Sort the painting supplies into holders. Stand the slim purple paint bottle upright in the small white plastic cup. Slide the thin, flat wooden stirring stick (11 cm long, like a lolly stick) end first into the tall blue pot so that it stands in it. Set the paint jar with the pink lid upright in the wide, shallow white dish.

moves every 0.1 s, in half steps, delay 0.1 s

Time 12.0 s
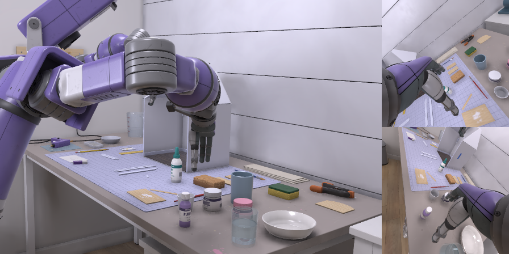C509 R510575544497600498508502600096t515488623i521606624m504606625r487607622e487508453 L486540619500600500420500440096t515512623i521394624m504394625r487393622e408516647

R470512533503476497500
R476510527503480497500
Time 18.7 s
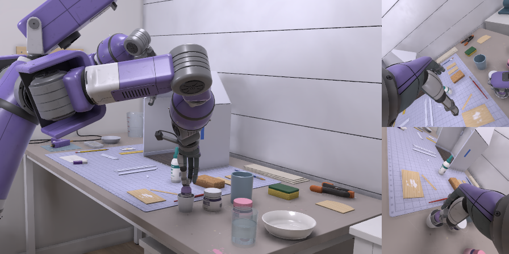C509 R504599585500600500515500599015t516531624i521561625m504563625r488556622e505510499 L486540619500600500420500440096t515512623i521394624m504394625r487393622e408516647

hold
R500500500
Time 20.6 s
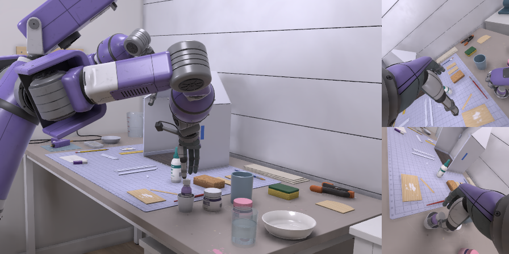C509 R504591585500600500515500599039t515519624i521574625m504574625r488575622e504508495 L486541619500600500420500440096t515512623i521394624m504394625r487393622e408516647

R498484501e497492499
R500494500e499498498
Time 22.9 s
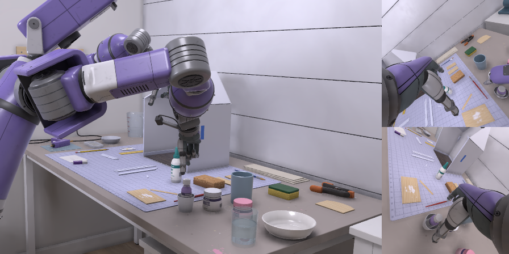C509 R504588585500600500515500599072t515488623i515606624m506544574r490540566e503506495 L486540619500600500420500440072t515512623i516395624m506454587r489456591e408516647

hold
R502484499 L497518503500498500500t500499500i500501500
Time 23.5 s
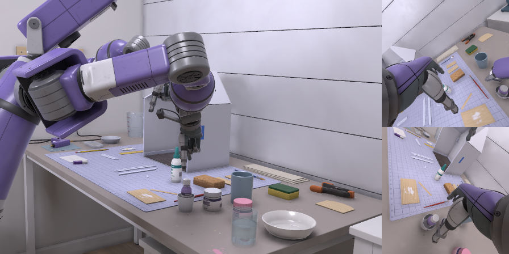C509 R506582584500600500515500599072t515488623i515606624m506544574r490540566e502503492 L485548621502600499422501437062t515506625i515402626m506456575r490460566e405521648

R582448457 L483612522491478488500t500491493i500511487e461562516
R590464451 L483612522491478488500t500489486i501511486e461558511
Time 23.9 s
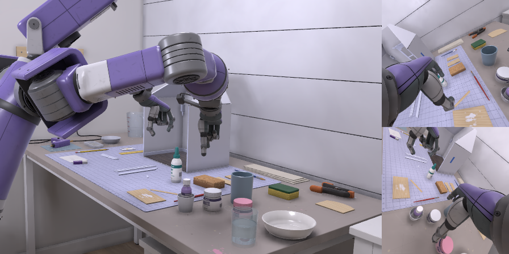C509 R522571576500600501515500599072t515488623i515606624m506544574r490540566e501505482 L482570625510599493433502426036t516490617i516421612m506456575r490460566e397534652

R594484450 L483612522489478489500t501489495i501509499e463560500
R596484449 L483614522491476488500t501490499i501505500e464560497
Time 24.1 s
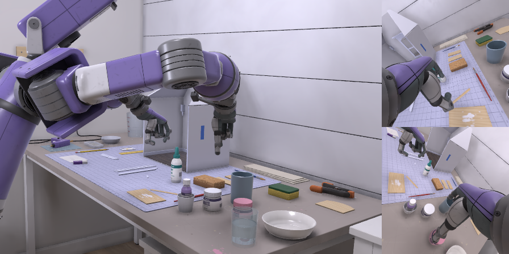C509 R531568570500600501515500599072t515488623i515606624m506544574r490540566e501507479 L480582627515599491439502421027t516484608i516427608m506456575r490460566e394541652

R588484452 L483610522491478488500t501491500i501505500e468556491
R576486459 L485604521492480490500t500499499i501505498m500500499r500500499e470552490
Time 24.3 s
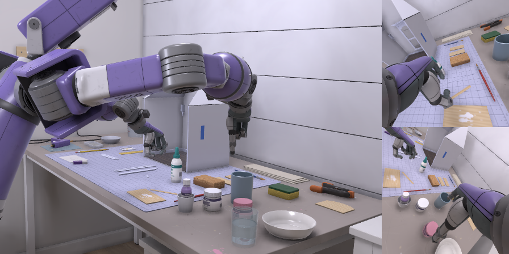C509 R541567565500600500515500599072t515488623i515606624m506544574r490540566e501510478 L479594629519597489446501416018t517477607i517432608m506456575r490460566e390547652

R562490467 L486596519494484491500t500505500i500502500r500499500e476546488
R548492474 L487584516t500501500e483538490
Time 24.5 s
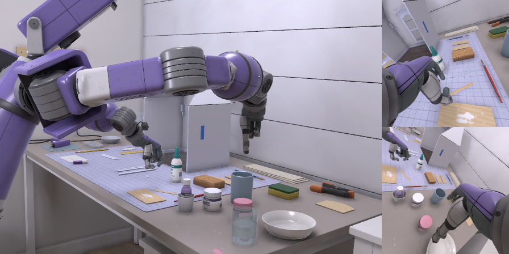C509 R550565560500600501515499599072t515488623i515606624m506544574r490540566e502511479 L477605631524596487452500412013t517473607i518435607m506456574r490460566e387552651

R532494483 L490564513t500497500e488526492
R516498491 L493548509m500500501e493518494
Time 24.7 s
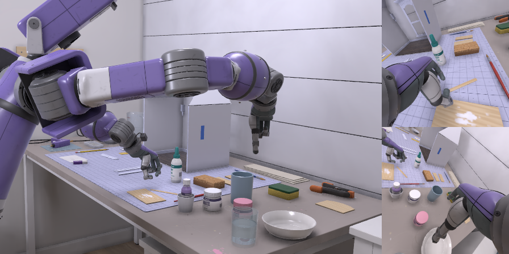C509 R555564557500600501515499599072t515488623i515606624m506544574r490540566e502512481 L476614633526596487455500411016t517476607i518435608m506456574r490459566e385556650

L496532506t501495498i501506498m500501500r500500499
R500500500 L497518503t501489496i502512495m500500497r500500497
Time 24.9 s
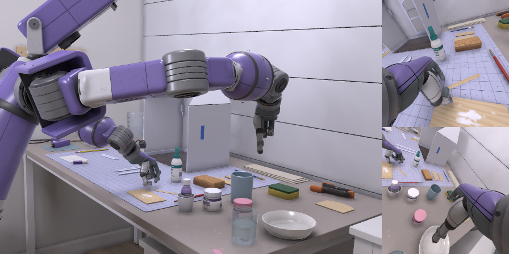C509 R557564556500600500515500599072t515488623i515606624m506544574r490540566e502512482 L475619634526596487455500410013t517473606i518435608m506456574r490459566e384558649

Lt500499500i500501500m499500500r500501500
Li499494502m500500501
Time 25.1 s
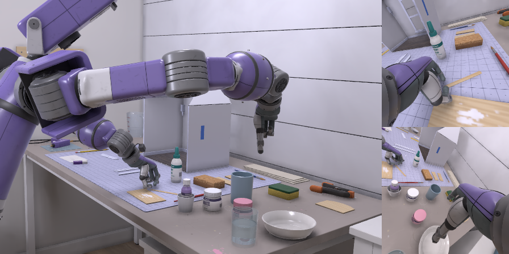C509 R557564556500600500515500599072t515488623i515606624m506544574r490540566e502512482 L475622635526596487455500411005t518469605i519441606m506457573r490459565e383559649

hold
L502500499t500501501i499498501
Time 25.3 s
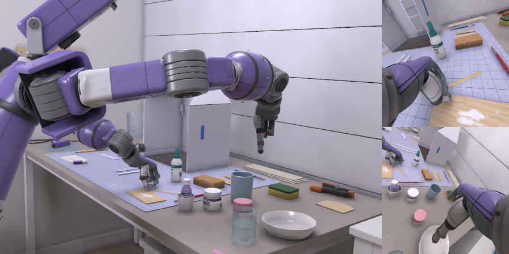C509 R557564556500600500515500599072t515488623i515606624m506544574r490540566e502512482 L475622635526596487455500411006t517469605i518438607m506457574r490460566e383559649

L504504499
L504508499i500501500
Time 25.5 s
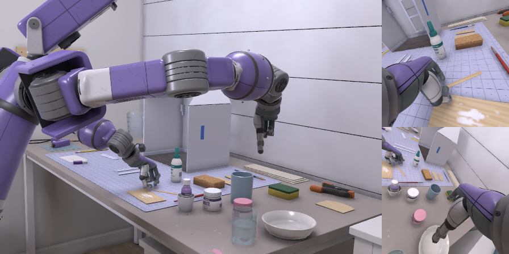C509 R557564556500600500515500599072t515488623i515606624m506544574r490540566e502512482 L475622635526596487455500411009t517470606i518435608m506457574r490460566e383559649

L504512499
L502512499
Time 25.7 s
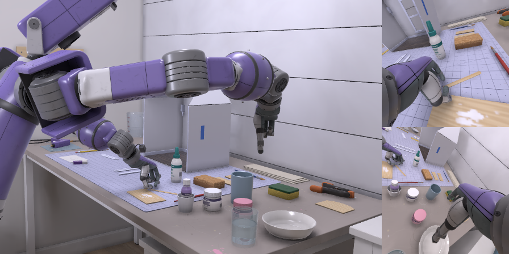C509 R557564556500600500515500599072t515488623i515606624m506544574r490540566e502512482 L475622634526596487455500411009t517470606i518436608m506457574r490460566e384560649

L500512500
L498510501
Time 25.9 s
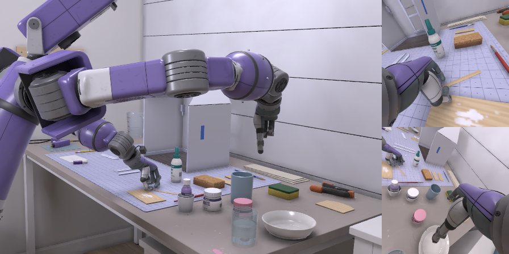C509 R557564556500600500515500599072t515488623i515606624m506544574r490540566e502512482 L476624634526596487455500411009t517470606i518436608m506457574r490460566e384561648

L500500500
hold
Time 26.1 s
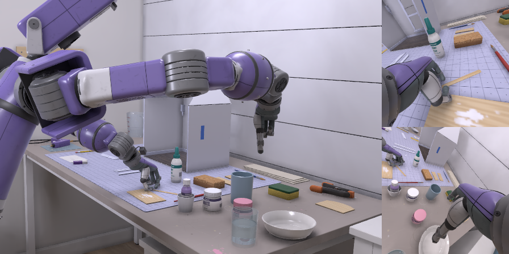C509 R557564556500600500515500599072t515488623i515606624m506544574r490540566e502512482 L476624634526596487455500411008t518469606i518436608m506457574r490460566e384561648

hold
hold
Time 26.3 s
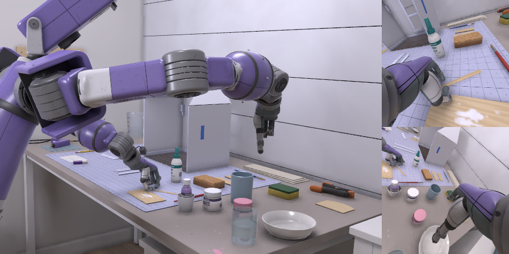C509 R557564556500600500515500599072t515488623i515606624m506544574r490540566e502512482 L476624634526596487455500411008t518470606i518436608m506457574r490460566e384561648

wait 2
Li500501500
L498500501t500496500i501505500
hold
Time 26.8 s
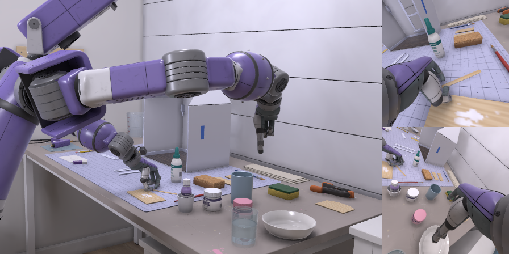C509 R557564556500600500515500599072t515488623i515606624m506544574r490540566e502512482 L476624634526596487455500411008t518470606i518437608m506457574r490460566e384561648

Lt500496500i501505500
Li500505500
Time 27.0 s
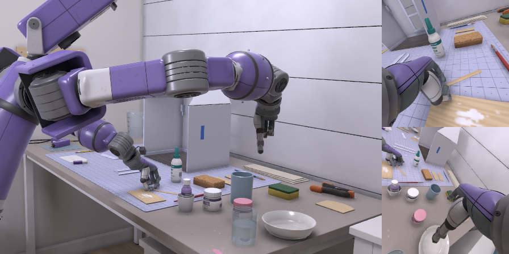C509 R557564556500600500515500599072t515488623i515606624m506544574r490540566e502512482 L475624634526596487455500411003t518466606i518440608m506457574r490460566e384561648

Lt500498500i500505500
Lt500498500i500505500
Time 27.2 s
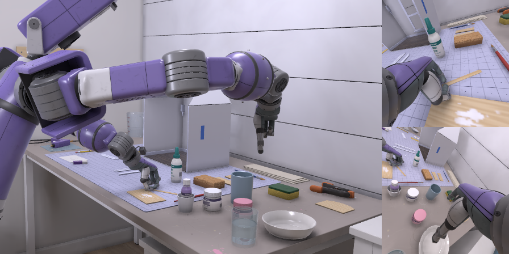C509 R557564556500600500515500599072t515488623i515606624m506544574r490540566e502512482 L475624634526596487455500411000t518465606i519443608m506457574r490460566e384561648

Lt500502499i500501499
Lt500499498i500503498m500500499r500499499
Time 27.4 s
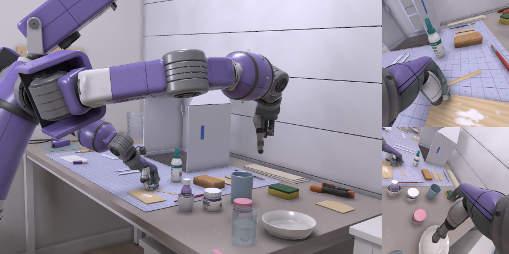C509 R557564556500600500515500599072t515488623i515606624m506544574r490540566e502512482 L475624635526596487455500411000t518465607i518444609m506457574r490460566e384561648

Lt501497498m500500497r500500497
L502502499i501503498
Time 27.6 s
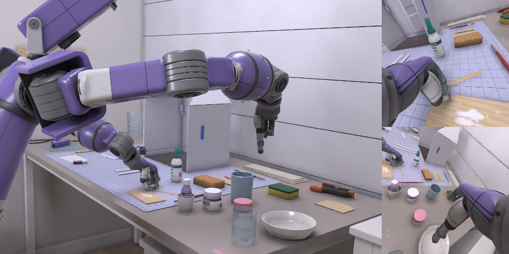C509 R557564556500600500515500599072t515488623i515606624m506544574r490540566e502512482 L475624635526596487455500411000t518466606i519445608m506457573r490460565e384561648

L501504497t500496498i501504498m500500497r500500497
Lm500500497r500500497
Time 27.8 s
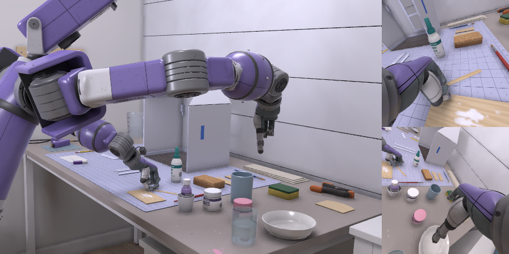C509 R557564556500600500515500599072t515488623i515606624m506544574r490540566e502512482 L476624634526596487455500411000t518466606i519445608m507457571r490460563e384561648

L500504500m500500497r500500497
Lm500500497r500500497
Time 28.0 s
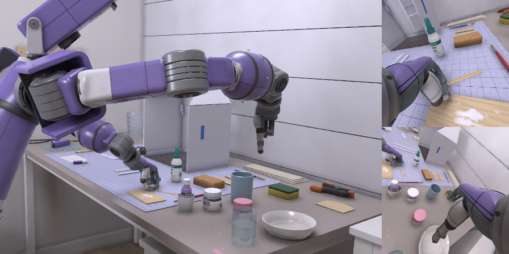C509 R557564556500600500515500599072t515488623i515606624m506544574r490540566e502512482 L476624634526596487455500410000t518465606i519445608m507457569r490460561e384561648

hold
L500502500t500496499m500500497r500499498
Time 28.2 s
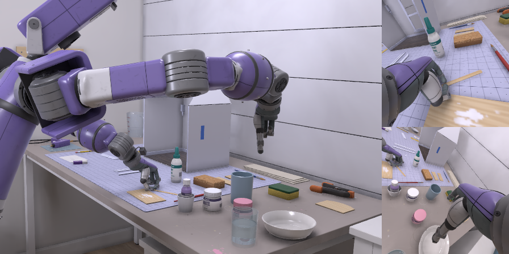C509 R557564556500600500515500599072t515488623i515606624m506544574r490540566e502512482 L476625634526596487455500411000t518465606i519445608m507457567r490460559e384561648

hold
hold
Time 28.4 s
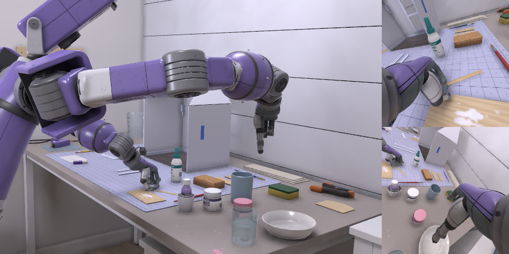C509 R557564556500600500515500599072t515488623i515606624m506544574r490540566e502512482 L476625634526596487455500411000t518465606i519445608m507456566r490459558e384561648

L500496500m500499499r499499499
L500490500
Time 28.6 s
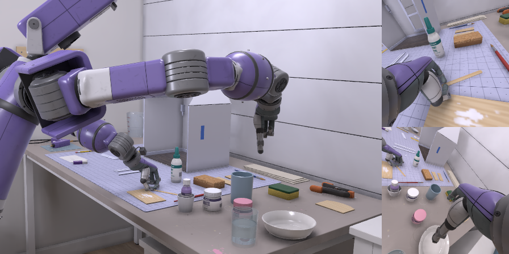C509 R557564556500600500515500599072t515488623i515606624m506544574r490540566e502512482 L476624634526596487455500411000t518465606i519445608m507456565r490459558e384561648

L500482500
L500476500
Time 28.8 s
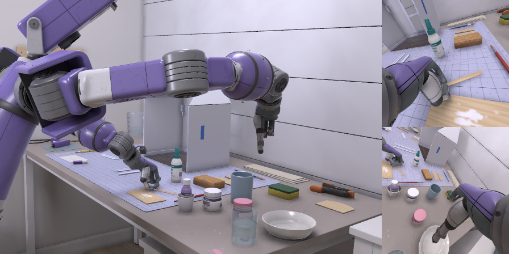C509 R557564556500600500515500599072t515488623i515606624m506544574r490540566e502512482 L476623634526596487455500411000t518466607i519445608m507456564r489458557e384561648

L504468500
L512458497
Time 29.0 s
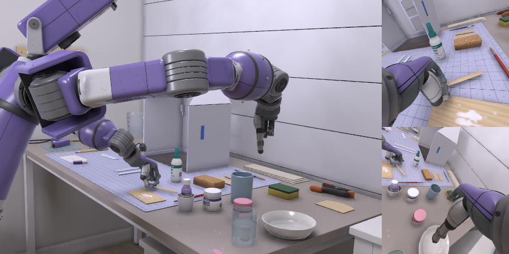C509 R557564556500600500515500599072t515488623i515606624m506544574r490540566e502512482 L476620634526596487455500410000t518466607i519445608m507456564r489458557e384560648

L519440494505506502500
L525422492514514503500e525462509
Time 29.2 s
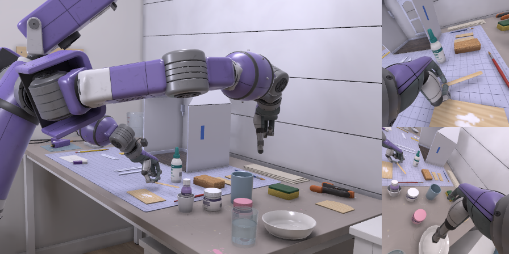C509 R557564556500600500515500599072t515488623i515606624m506544574r490540566e502512482 L477615634526596487455501411000t518466607i519445608m507456564r489458557e385559649

L526410490526526505500e530452512
L528404489533534506500e532448511
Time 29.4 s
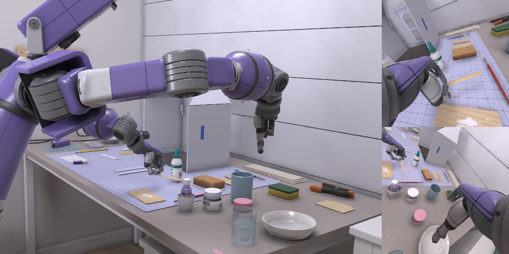C509 R557564556500600500515500599072t515488623i515606624m506544574r490540566e502512482 L480607633524597492449506414000t518466607i519445608m507456564r489458557e387555650

L530404488537540507500e531448507
L532400487540542508500e530444505
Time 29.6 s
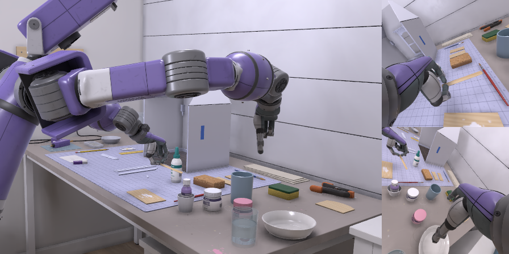C509 R557564556500600500515500599072t515488623i515606624m506544574r490540566e502512482 L482596632521598502438515423000t518466607i519445608m507456564r489458557e390550651

L532404487538540509500e531442503
L535406486538540509500e530442501
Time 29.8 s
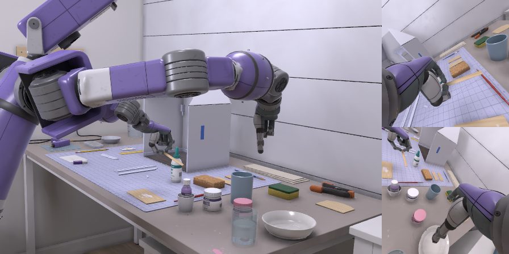C509 R557564556500600500515500599072t515488623i515606624m506544574r490540566e502512482 L486586632520597513427523436000t518466607i519445608m507456564r489458557e394544652

L543408485539540506500e533442496
L549414483539540506500e537446490
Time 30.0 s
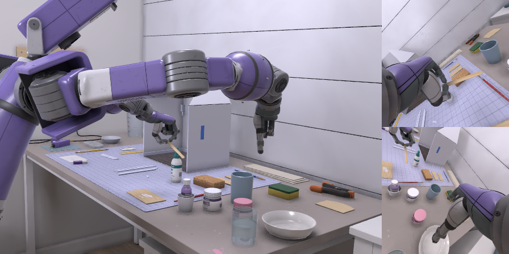C509 R557564556500600500515500599072t515488623i515606624m506544574r490540566e502512482 L490576630519595523418529451000t518466607i519445608m507456564r489458557e397538652

L559418481539542506500e540446486
L565430479538540509500e541450484
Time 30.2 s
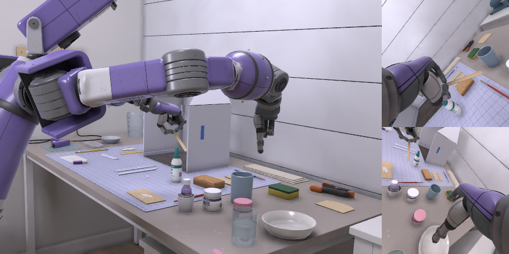C509 R557564556500600500515500599072t515488623i515606624m506544574r490540566e502512482 L495567629522592534411533468000t518466607i519445608m507456564r489458557e401532651

L575438477540542508500e550452474
L585452475540542508500
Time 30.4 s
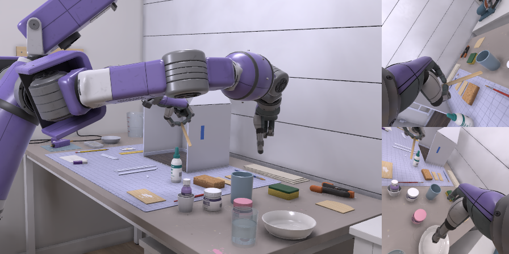C509 R557564556500600500515500599072t515488623i515606624m506544574r490540566e502512482 L503560627524587543407533487000t518466607i519445608m507456564r489458557e405526649

L589472475539540506500
L593490474537540507500
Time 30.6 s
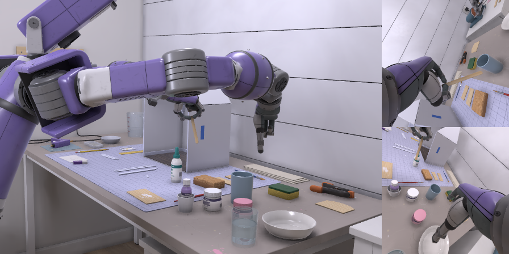C509 R557564556500600500515500599072t515488623i515606624m506544574r490540566e502512482 L512555625529581551405531505000t518466607i519445608m507456564r489458557e411522646

L598502472539542506500
L598514472539542506500e556492452
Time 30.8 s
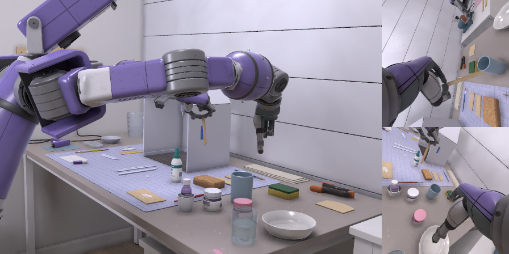C509 R557564556500600500515500599072t515488623i515606624m506544574r490540566e502512482 L522554622535574557406526523000t518466607i519445608m507456564r489458557e417520641

L595526473539542506500e557498447
L591532474539542506500e557504443
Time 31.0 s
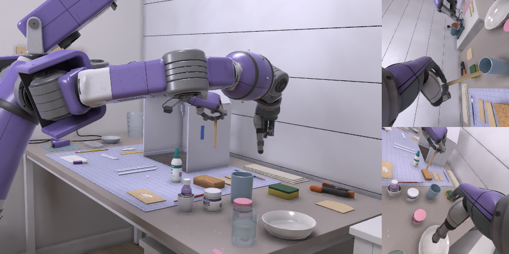C509 R557564556500600500515500599072t515488623i515606624m506544574r490540566e502512482 L532555619542567562410519540000t518466607i519445608m507456564r489458557e423519636

L584540477535538506500
L576546480530534505500
